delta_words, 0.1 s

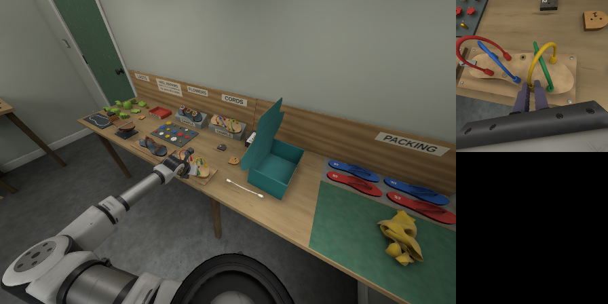R -185 613 528, 12 80 59, 98 0 -19, 11. Base. Camera 662, 0 67 74, 100 0 0

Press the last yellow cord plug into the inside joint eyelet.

R close 11
